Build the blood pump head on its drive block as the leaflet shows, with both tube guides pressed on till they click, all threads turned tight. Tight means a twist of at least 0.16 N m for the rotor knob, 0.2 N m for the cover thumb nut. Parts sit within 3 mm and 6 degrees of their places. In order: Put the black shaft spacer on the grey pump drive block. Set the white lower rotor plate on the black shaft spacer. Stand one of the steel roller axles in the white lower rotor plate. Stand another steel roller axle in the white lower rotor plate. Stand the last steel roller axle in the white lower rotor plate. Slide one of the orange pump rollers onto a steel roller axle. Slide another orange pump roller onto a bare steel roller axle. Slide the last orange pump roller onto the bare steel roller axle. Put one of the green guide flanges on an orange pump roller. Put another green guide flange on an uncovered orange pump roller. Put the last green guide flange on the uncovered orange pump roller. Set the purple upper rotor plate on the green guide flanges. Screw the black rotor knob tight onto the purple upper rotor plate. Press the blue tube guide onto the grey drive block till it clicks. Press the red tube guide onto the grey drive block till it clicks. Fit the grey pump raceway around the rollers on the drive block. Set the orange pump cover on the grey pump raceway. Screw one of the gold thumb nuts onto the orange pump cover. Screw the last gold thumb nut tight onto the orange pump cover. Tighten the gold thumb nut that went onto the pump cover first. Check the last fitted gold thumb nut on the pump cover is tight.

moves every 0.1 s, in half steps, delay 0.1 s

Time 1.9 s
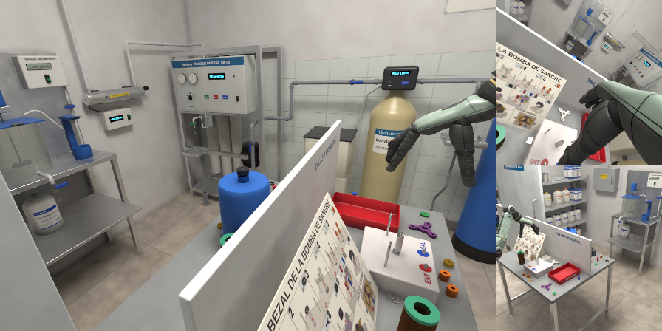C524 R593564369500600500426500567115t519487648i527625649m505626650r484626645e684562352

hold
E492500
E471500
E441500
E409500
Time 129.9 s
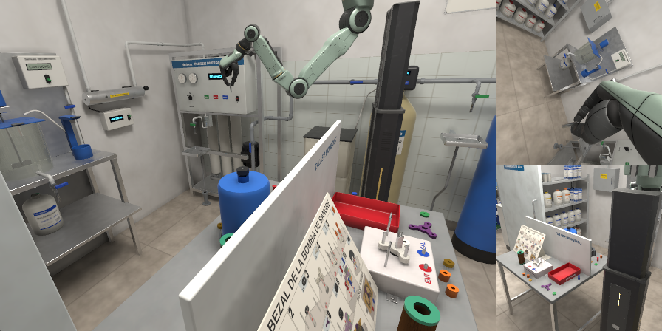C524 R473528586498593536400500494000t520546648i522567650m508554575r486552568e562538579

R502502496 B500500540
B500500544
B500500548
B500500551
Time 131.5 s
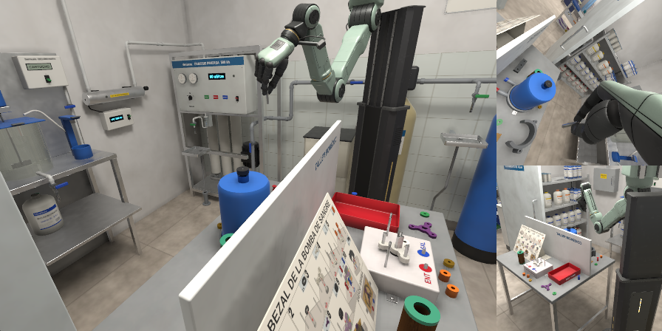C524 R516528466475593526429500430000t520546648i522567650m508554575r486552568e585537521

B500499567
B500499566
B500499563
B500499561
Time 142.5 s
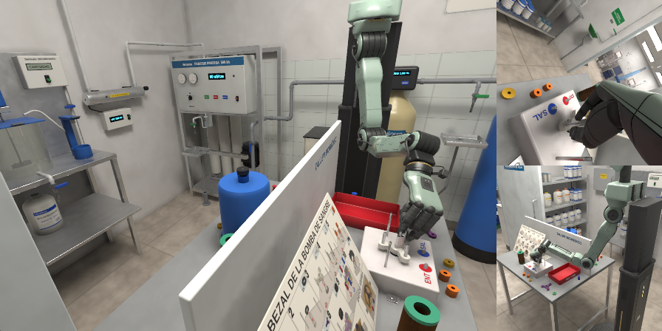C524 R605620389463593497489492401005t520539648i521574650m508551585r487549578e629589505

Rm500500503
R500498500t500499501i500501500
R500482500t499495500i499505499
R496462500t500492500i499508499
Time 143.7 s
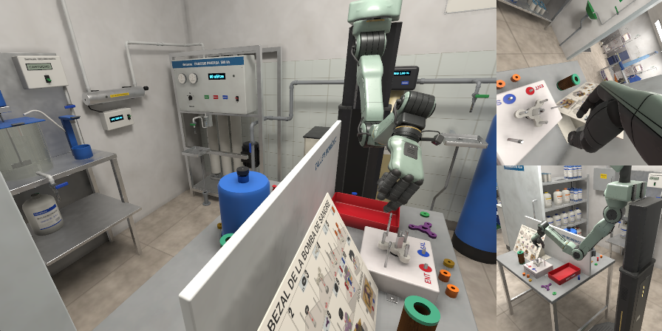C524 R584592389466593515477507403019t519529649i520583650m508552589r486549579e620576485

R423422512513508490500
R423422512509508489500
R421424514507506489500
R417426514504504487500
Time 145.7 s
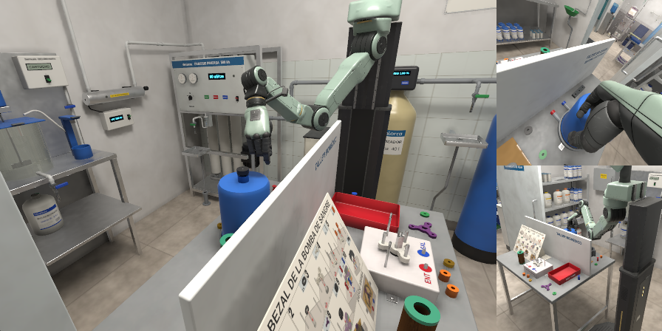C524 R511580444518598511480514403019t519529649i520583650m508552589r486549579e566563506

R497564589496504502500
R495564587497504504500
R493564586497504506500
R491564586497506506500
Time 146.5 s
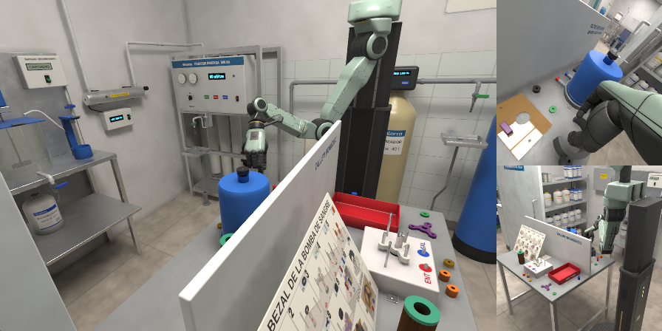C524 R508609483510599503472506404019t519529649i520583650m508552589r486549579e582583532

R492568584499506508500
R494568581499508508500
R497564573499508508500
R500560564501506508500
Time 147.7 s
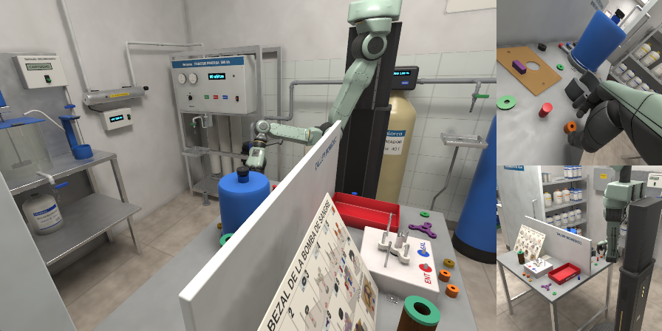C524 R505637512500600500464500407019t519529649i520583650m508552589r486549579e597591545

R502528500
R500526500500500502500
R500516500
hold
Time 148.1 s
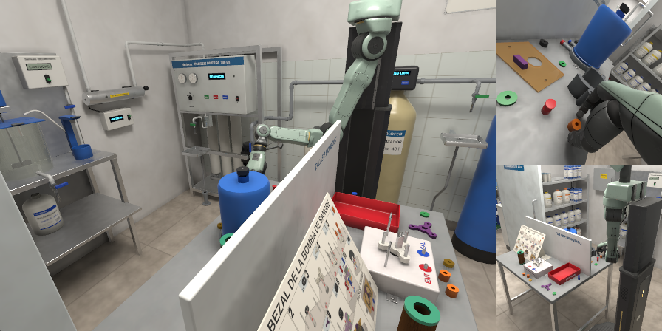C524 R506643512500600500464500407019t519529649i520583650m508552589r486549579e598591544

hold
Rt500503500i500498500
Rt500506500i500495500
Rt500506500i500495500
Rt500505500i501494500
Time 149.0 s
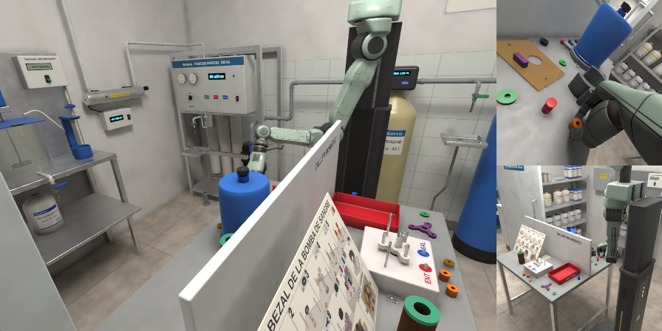C524 R506643512499600500464500407009t519536649i521575651m508552589r486549579e598591544

Rt501512496i501489496m500500496r500500496
Rt502513496i502488496
Rt501513496i502487496m500500496r500500496
Rm500500496r500500497
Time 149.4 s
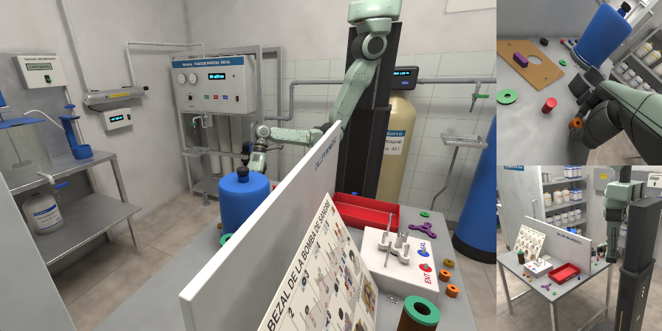C524 R505644512500600500464500407007t519537648i521574650m508552586r487549576e598591544

Rm500500496r500500497
Rt502513497m500500496r500501497
hold
R500496500m500500496r500501497
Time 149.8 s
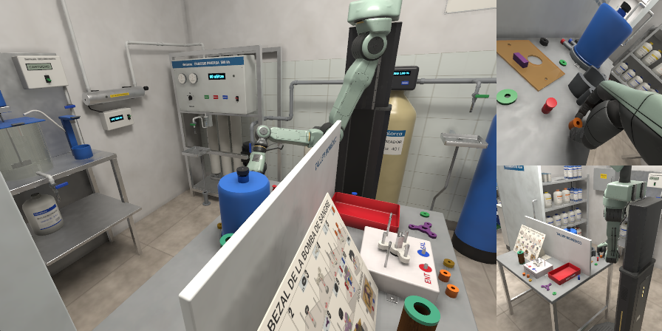C524 R505644512500600500464500407007t519537648i521574650m508552581r486549572e598591544

R500484500
R500468496m500501497r500501497
R500454482500500498500
R502444466500498496500
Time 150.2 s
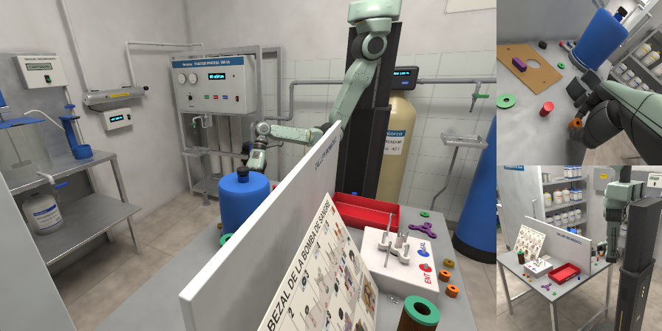C524 R506639511500600500463500407007t519537649i521574650m509553577r486550568e598591544

R505436447501496494500
R508432433501494492500
R509430426501494490500
R513430424501494490500
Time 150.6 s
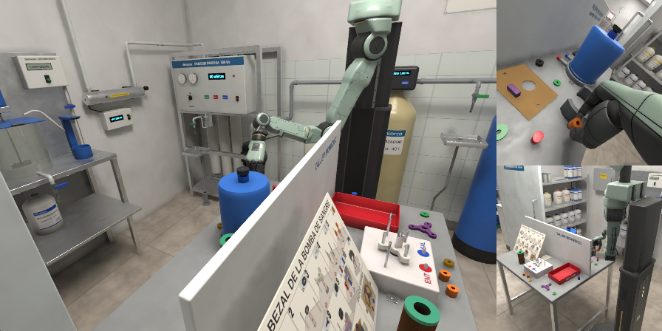C524 R507624499504600501467502406008t519537649i521574650m508553576r486551568e593589541

R516432421501494490500
R516434421501496490500
R516434419501496490500
R516436419501494490500
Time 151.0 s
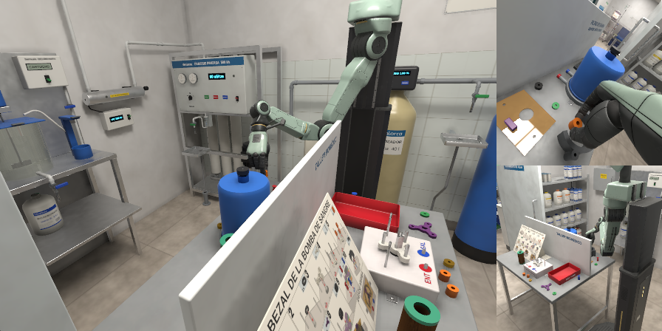C524 R511609481512599503470506405008t519537649i521574650m508553576r486551568e585585533

R512440418501494490500
R510440416501494490500
R508440416503494490500
R505440415503496490500
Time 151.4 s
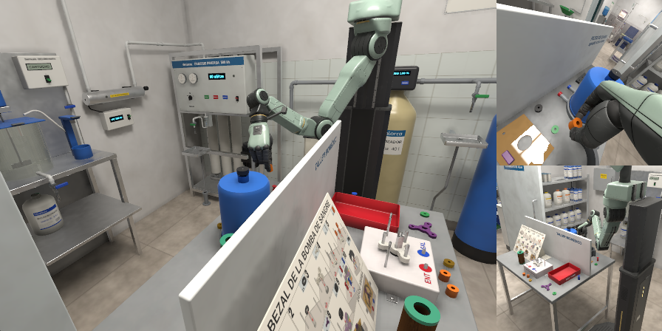C524 R514595462519598505476510403008t519537649i521574650m508553576r486551568e576578522

R503440415501496490500
R505440415501496492500
R508438416501496496500
R512436418t503513496m500501499r500501500
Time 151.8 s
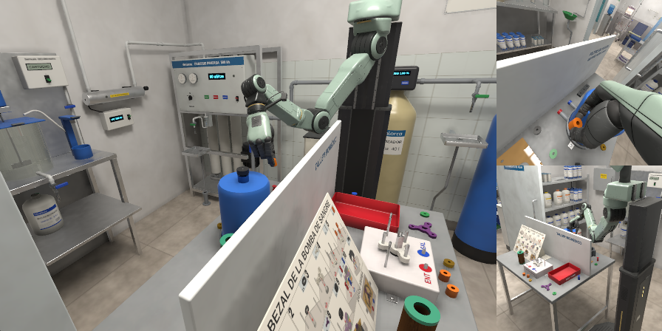C524 R515581443526596508480514403008t519537649i521574650m508553576r486551568e568566509

R516436419500500502500
R522436421502500504500
R529436422501502506500
R535438421501504508500
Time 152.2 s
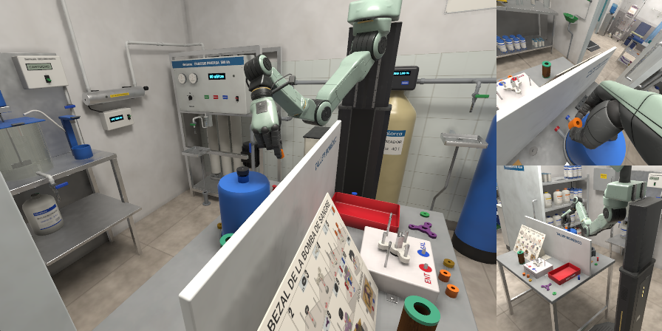C524 R520567425524596510480515403008t520538648i521574650m509554575r486552568e565554496

R543444422503504512500
R551452421504504514500
R561466424508506515500
R571482427510508517500
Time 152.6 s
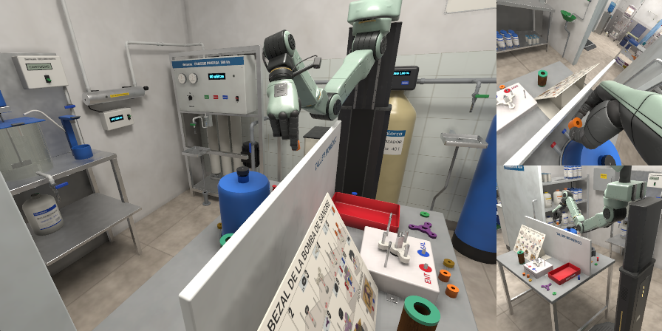C524 R529556408516598513475517404008t520538648i521574650m509554575r486552568e569546483

R580502434512508519500
R585522441515508520500
R585542451510508519500
R580556462506506517500
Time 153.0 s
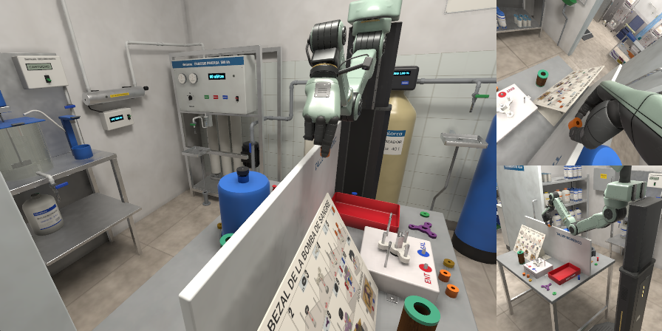C524 R547558394504597522467522408008t520538648i521574650m509554575r486552568e584545471

R573568473502504514500
R570576477497502510500
R564580482493502507500
R563582488488500503500
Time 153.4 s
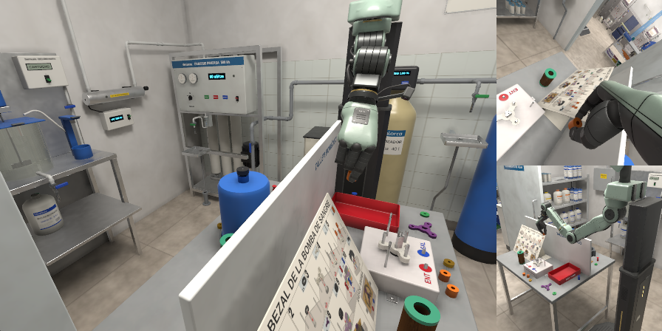C524 R563574388495597522462519409008t520538648i521574650m509554575r486552568e599556470

R562584494486498500500
R560584499484498498500
R561582504483500496500
R560582509483500496500
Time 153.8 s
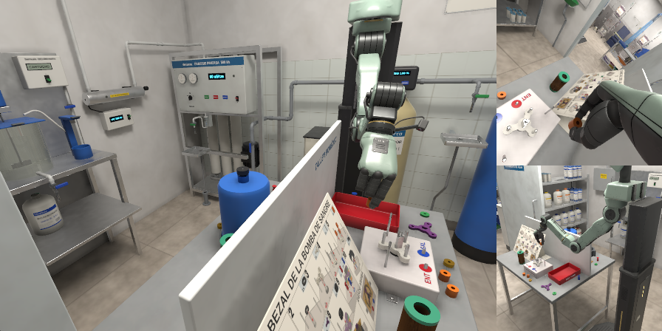C524 R577592386494599512462509408008t520538648i521574650m509554575r486552568e609570480

R554574511483498496500
R546564514485498494500
R532554510489500495500
R513544506
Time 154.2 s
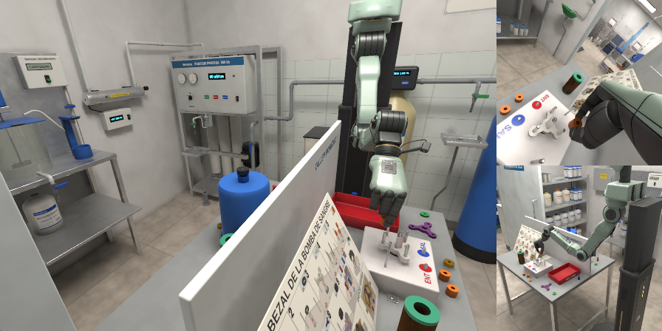C524 R588608388498600500463499407008t520538648i521574650m509554575r486552568e617582494

R504526501
hold
hold
R498498502
hold
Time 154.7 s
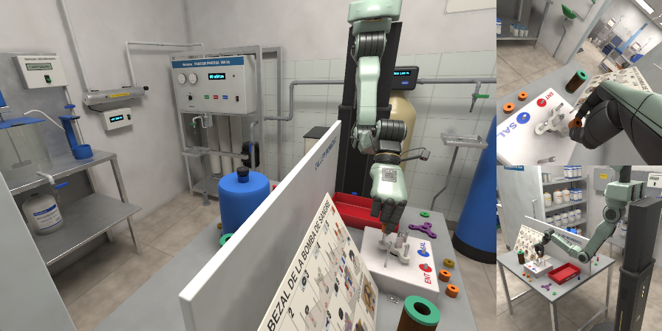C524 R589613388498600499463499407008t520538648i521574650m509554575r486552568e618584497

R498500502
R498502502498498498500
R498506502
R498508502500500500500
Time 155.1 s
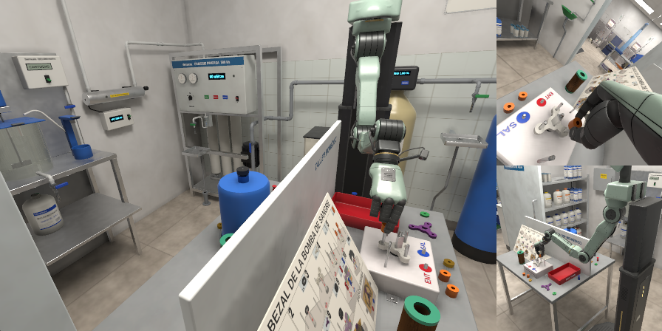C524 R589613389499600498463498407008t520538648i521574650m509554575r486552568e618584498

R500510502
R502512500
R500516500
R500518500
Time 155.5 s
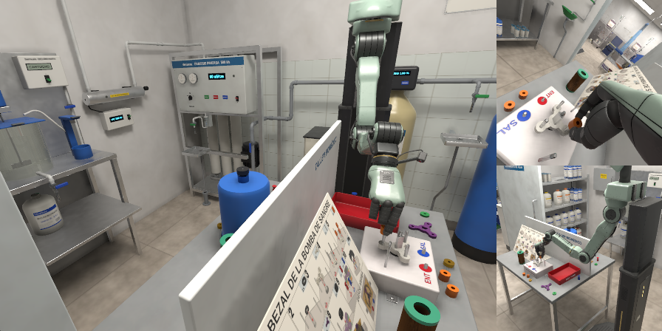C524 R589615389499600498463498407008t520538648i521574650m509554575r486552568e618585498

R500522500
R500524500
R500522500
R500518500
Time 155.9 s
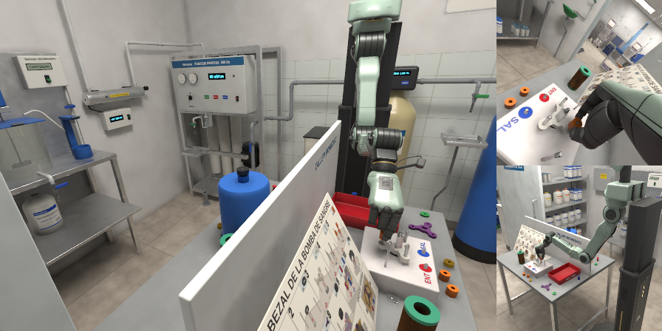C524 R589620389499600499463498407008t520538648i521574650m509554575r486552568e619585500

R500512502
R500508500
hold
hold
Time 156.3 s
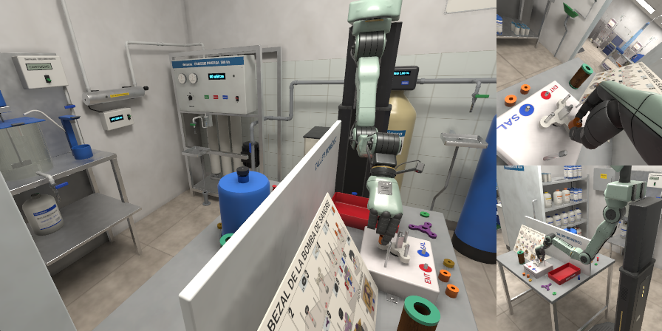C524 R589623389499600499463498407008t520538648i521574650m509554575r486552568e619586500

hold
Rt501506499i501493499
Rt499500500i500499500
Rt500499500i500500499
Ri500501500
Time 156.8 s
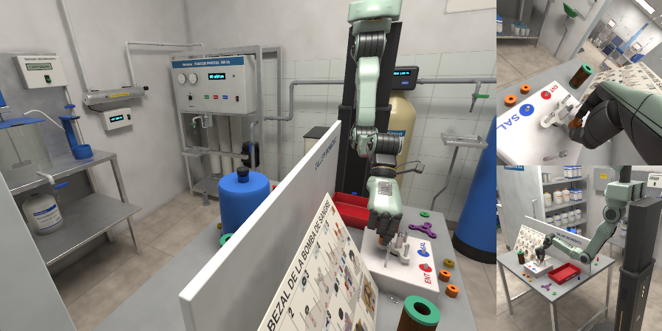C524 R589623389499600498463498407009t520537649i521575651m509554575r486552568e619586500

Rt501500500i500501500
Rt501499500i500501500
Rt500495500i499504500m500500501r500500501
Rt499495500i499505500m500500502r500498505
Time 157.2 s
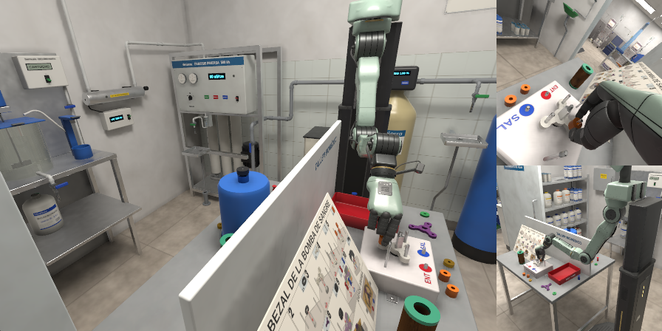C524 R589623389499600498463498407012t520535649i521577650m509554575r486552568e619586500

Rm500498508r500499506
Rm500497510r500499506
Rm499499509r500499506
Rm499500506r500498505
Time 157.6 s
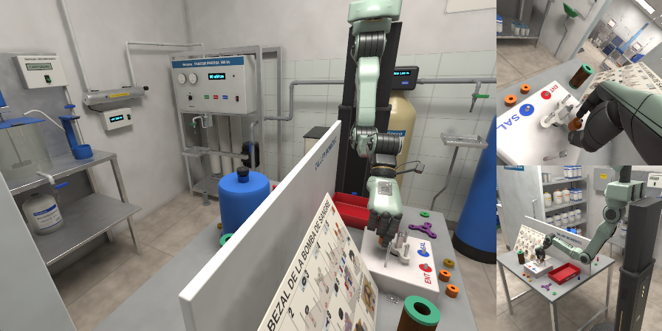C524 R589623389499600498463498407018t520531649i520582650m509552583r486550574e619586500

Rr500499504
Rm500501502
hold
hold
R500478502m500500501
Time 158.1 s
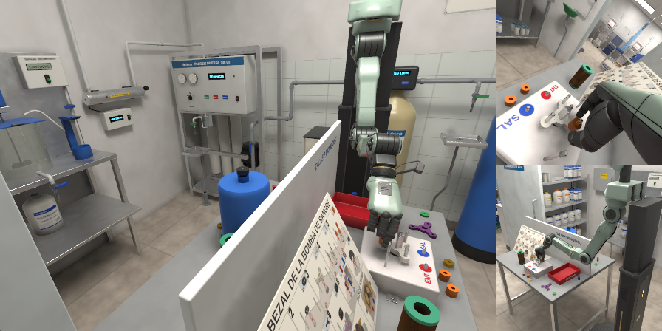C524 R589623389499600498463498407018t520530649i520582650m508552589r486549579e619586500

R502456500t500499500i500501500
R513444490500496504500
R532448480503490506500
R556476463503480512500
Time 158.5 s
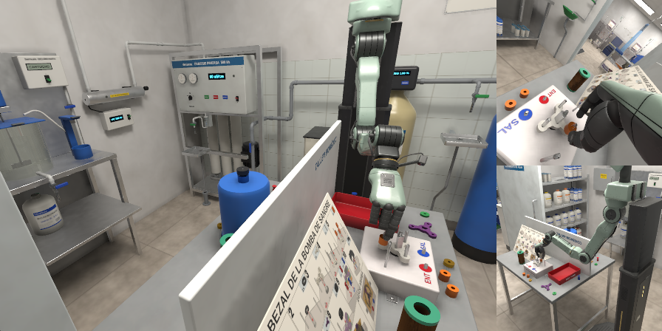C524 R590615388498600498465498407019t519530649i520583650m508552590r486549579e619585498

R570508449504472518500
R570526445504470520500
R560532446504470520500
R559540452502470518500
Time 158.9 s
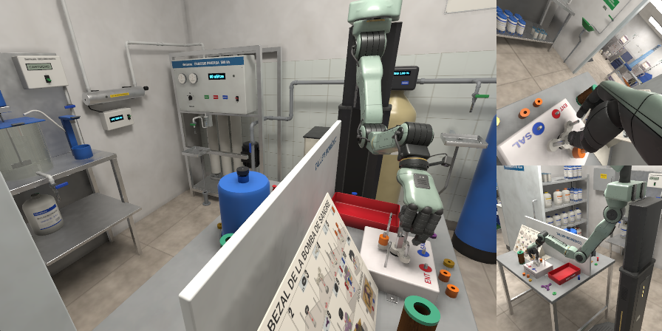C524 R603614378486599500483498401020t519529649i520583650m508552590r486549579e624581491

R559542456500468518500
R558546461500468518500
R554546461500468514500
R542548469498470512500
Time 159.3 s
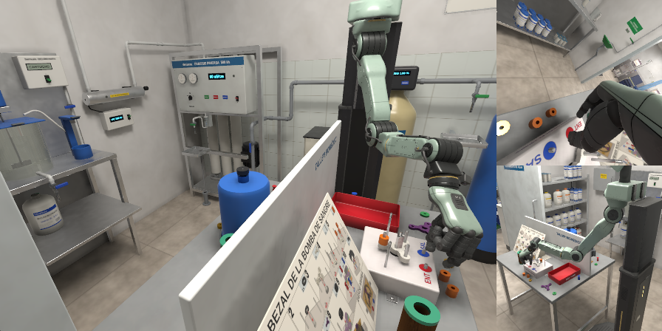C524 R616624368472596498507500400020t519529649i520583650m508552590r486549579e629577485

R529548476497472508500
R517550488499482504500
R507542495498492502500
R502526500498496500500
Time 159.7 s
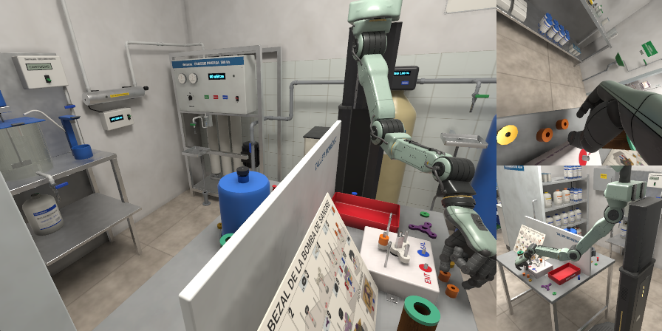C524 R623634362466594492526501403020t519529649i520583650m508552590r486549579e631574481

hold
hold
hold
hold
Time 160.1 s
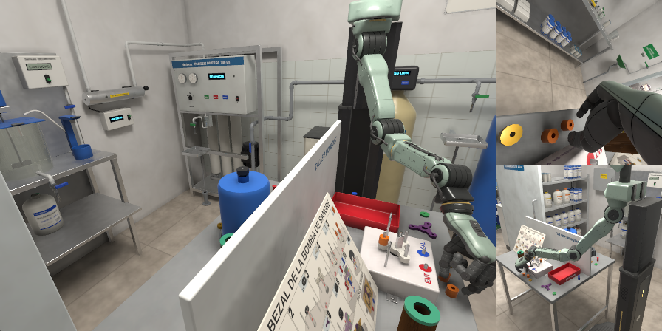C524 R623637362466593490528500404020t519529649i520583650m508552590r486549579e631574481

R500512498
R500524498
R500528500
R498526500
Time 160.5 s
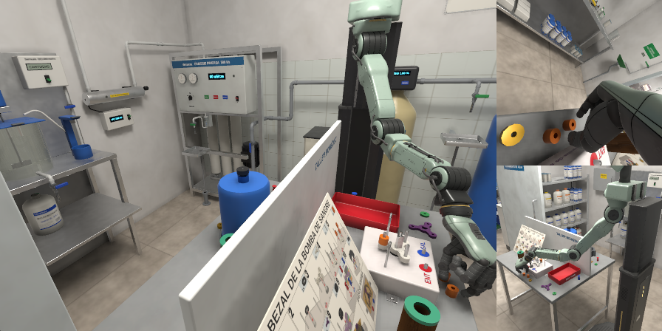C524 R623640362466593490528500404020t519529649i520583650m508552590r486549579e631574480

R500516500
hold
hold
hold
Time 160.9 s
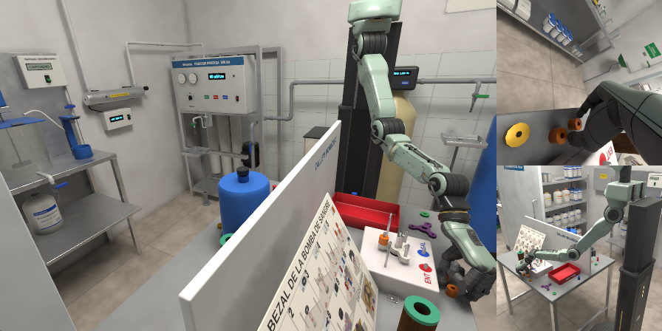C524 R623644362466593490528500404020t519529649i520583650m508552590r486549579e631573480

Rt500502500i500497500
Rt500506500i500494500
Ri500494500
Rt500505500i501493500
Rt500504500i501493500
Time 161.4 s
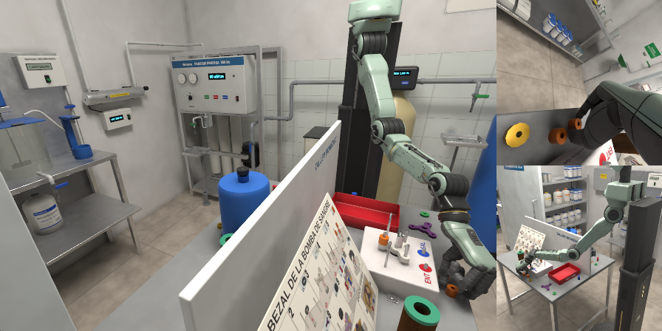C524 R623644362466593490528500404012t520535649i520578651m508552590r486549579e631573480

Rt500504500i501496500
Rt500504499i500495499m500500499
Rt501509497i501491497m500500496r500500497
Rt501513496i502487495
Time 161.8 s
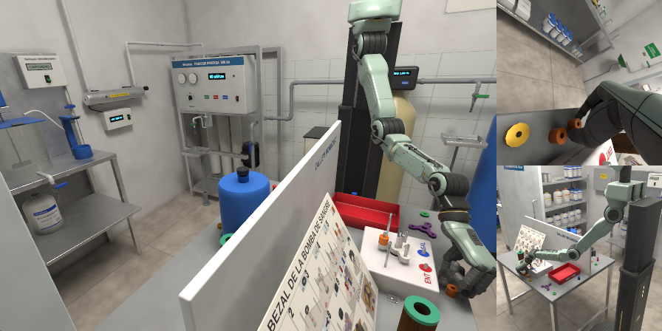C524 R623644362466593490528500404009t520536649i521575651m508552589r486549579e631573480

Rm500500496r500500496
Rt501514496i502486496m500500496r500500497
Rm500500496r500500497
Rm500500496r500500497
